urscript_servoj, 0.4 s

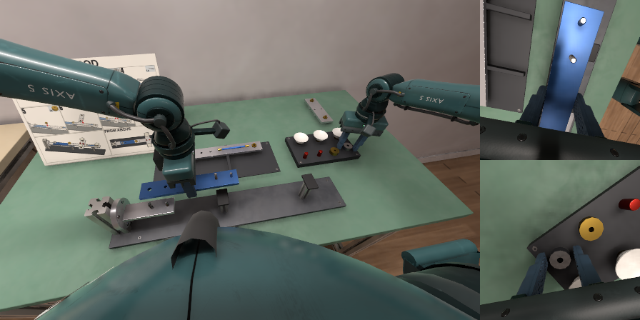R joints 91 66 -108 81 -87 73 -143, 476 -449 34, 0 0 -100, 37 93 0, 40. L joints 115 23 -117 118 -76 65 -3, 354 57 123, 0 0 -100, -100 0 0, 39. Torso joints 421. Base. Head -10 50. Camera 105 -13 484, 63 -11 -77, -17 -98 0
servoj([1.5803, 1.1492, -1.8893, 1.4195, -1.5174, 1.2659, -2.4974]) # right
rq_move(163) # right
servoj([2.0043, 0.3938, -2.0361, 2.0599, -1.3297, 1.1386, -0.0496]) # left
rq_move(164) # left
set_torso([0.421])
set_base([0.000, 0.000, 0.0000])
set_head([-0.1734, 0.8727])

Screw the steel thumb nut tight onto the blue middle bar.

servoj([2.0116, 0.4111, -2.0448, 2.1440, -1.3598, 1.1209, 0.0189]) # left
rq_move(186) # left
